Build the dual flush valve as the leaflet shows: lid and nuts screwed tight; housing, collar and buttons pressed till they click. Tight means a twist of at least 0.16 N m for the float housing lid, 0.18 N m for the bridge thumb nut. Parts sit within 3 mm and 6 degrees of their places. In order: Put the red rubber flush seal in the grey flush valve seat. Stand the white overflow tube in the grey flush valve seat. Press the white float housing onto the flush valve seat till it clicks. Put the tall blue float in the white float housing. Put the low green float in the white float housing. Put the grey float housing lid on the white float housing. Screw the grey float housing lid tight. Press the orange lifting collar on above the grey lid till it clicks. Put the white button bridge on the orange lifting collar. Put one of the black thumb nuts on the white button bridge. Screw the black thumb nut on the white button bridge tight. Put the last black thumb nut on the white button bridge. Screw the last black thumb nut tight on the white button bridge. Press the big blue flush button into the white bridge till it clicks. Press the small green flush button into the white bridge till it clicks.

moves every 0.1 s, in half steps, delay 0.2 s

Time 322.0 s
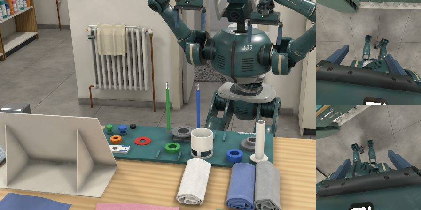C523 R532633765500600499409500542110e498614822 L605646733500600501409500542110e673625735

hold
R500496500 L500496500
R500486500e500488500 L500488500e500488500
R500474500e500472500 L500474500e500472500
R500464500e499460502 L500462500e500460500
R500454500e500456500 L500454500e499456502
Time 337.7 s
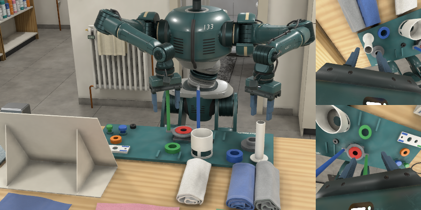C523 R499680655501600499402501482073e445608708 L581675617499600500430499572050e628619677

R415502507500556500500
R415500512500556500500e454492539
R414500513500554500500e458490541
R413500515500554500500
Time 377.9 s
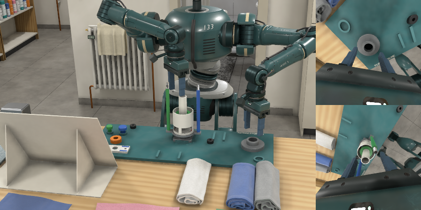C523 R509667668501600499455502589067e448600711 L580704643499600501452499587062e641629683

R394512496e434516540
R393518489e445518536
R394520482
R396520479
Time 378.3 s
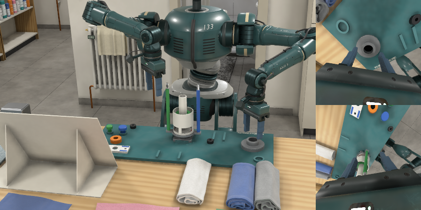C523 R490668667501600499455502589067e436603718 L580705643499600501452499588062e641629683

R398522475
R398526475
R402526475
R411528480e482518513
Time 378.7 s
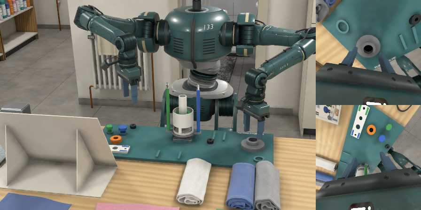C523 R464673662501600499455502589067e424610726 L580705643499600501452499588062e641629683

R433532485
R455530492
R477520497
hold
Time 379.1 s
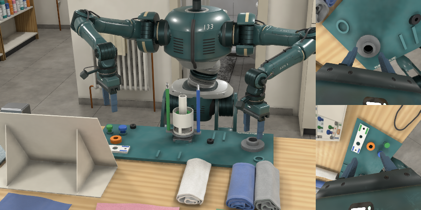C523 R450679659501600499455502589067e421613728 L580705643499600501452499588062e641629683

hold
hold
hold
L500512500501500498500
L500526500
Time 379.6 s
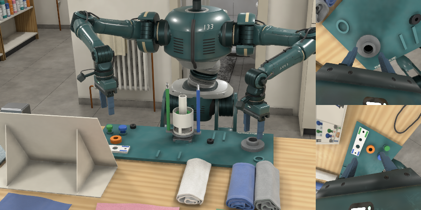C523 R449680658501600498455502589067e420615728 L580705643499600501452499588062e641629683

L500534500
L500532500e494506494
L500522500
L500510500
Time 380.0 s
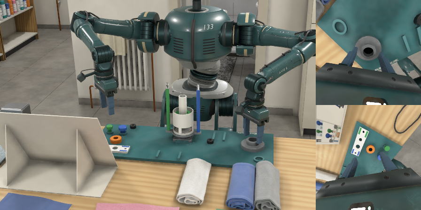C523 R449680658501600498455502589067e420615728 L580711643500600501452499587062e640631682

hold
L500502500
L500500500500500500460
L500500500500500500460
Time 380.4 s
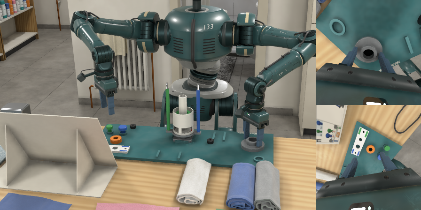C523 R449680658501600498455502589067e420615728 L580713643500600501452499588062e639631682

L500500500500500500460
L500500500500500500460
L500500500500500500490
L500500500500500500490
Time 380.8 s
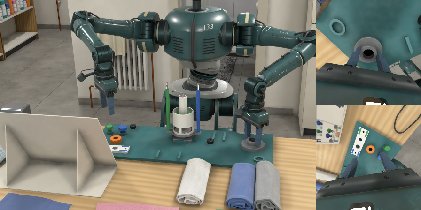C523 R449680658501600498455502589067e420615728 L580712643500600501452499588046e639631682

L500498500500500500490
L500488500
L500476500
L500460500
L500450500
L500454500
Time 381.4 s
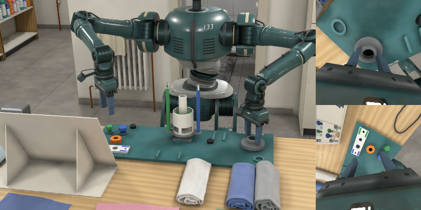C523 R449680658501600498455502589067e420615728 L580709643500600501452499588046e640630683

L500464500
L500480500
hold
hold
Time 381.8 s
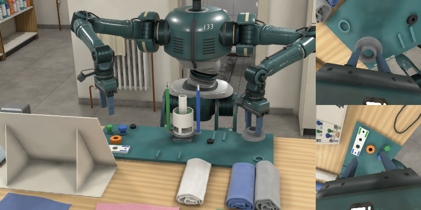C523 R449680658501600498455502589067e420615728 L580700643500600501452499587046e641627684

L497480501
L493456501e500478504
R500500500 L481430501e491468500
L468416506e482464495
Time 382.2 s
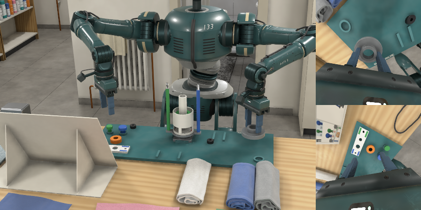C523 R449680658501600498455502589067e420615728 L580699643500600501452499588046e641627684

L452410506e472460490
L437412508500498500500e459460483
L427416509e447454481
L422422511500498500500
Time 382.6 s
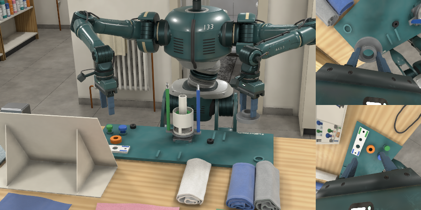C523 R449680658501600498455502589067e420615728 L572679644500600501452499587046e635617682

L417428511500496500500
L414432513
L412436517500496500500
L410440520e423462491
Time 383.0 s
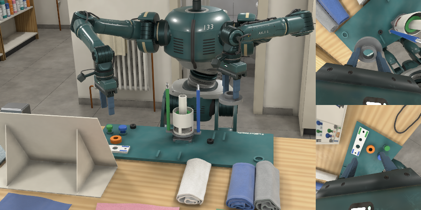C523 R449680658501600498455502589067e420615728 L554663646500600501449499586046e621608678

L408444528e422462497
L411454536e423468500
L412472546e429476501
L416496553e436486502
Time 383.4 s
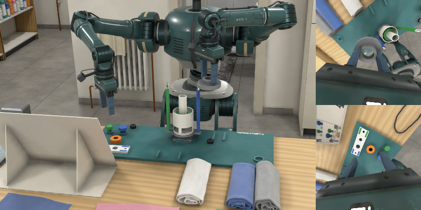C523 R449680658501600498455502589067e420615728 L535650652500600501448499585046e604600677

L432524552e451498499
L453546543499500502500e469510495
L474558527e485516490
L489558512e495520488
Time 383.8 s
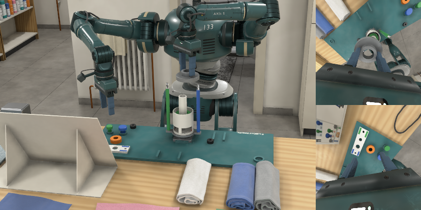C523 R449681659501600498455502589067e420615728 L520650662500600501448500585046e594599677

L496550503e500518491
L500540500
L500522500
hold
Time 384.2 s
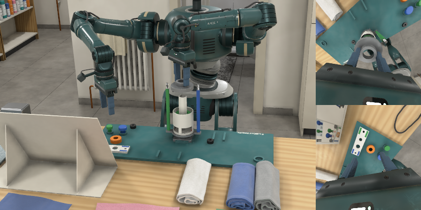C523 R449680658501600498455502589067e420615728 L517662665500600500448499585046e592602675

hold
hold
L503516499
L503532499
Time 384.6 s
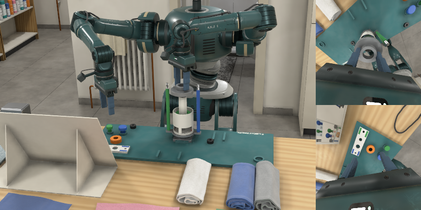C523 R449680658501600498455502589067e420615728 L517665666499600500448499585046e592604674

L501530498
L500518500
L499512502
L500510500
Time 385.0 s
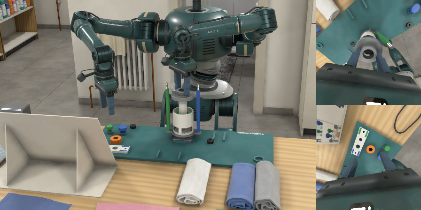C523 R449680658501600498455502589067e420615728 L517670665499600501448499585046e592606673

L500508500
L500508500
hold
L500502500
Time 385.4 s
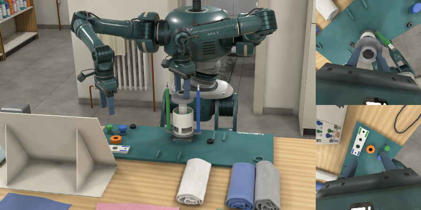C523 R449680658501600498455502589067e420615728 L517672665499600501448499585046e592607673

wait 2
L500506500
L500516500
L501524498
L501528498
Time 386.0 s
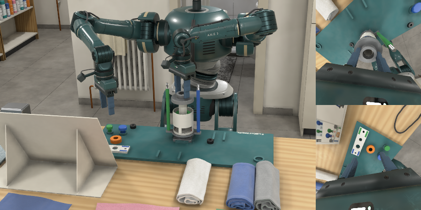C523 R449680658501600498455502589067e420615728 L517674665499600500448499585046e592608672

L503528499
L501528498e499506497
L500526500
L500522500
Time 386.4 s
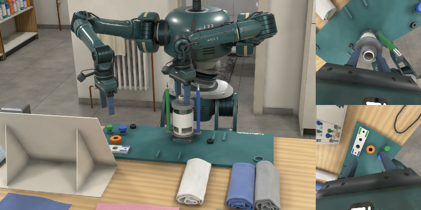C523 R449680658501600498455502589067e420615728 L517679665499600501448499585046e592611671

L500516500
L500510500
hold
hold
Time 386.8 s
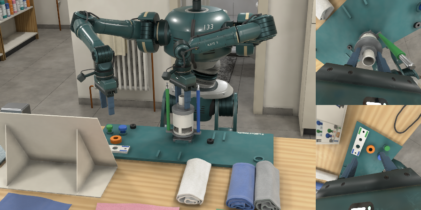C523 R449680658501600498455502589067e420615728 L517684665499600501448499585046e591612671

L501502498500538500500
L501502498500576500500e502510496
L501502498498592499500
L501502498498594499500
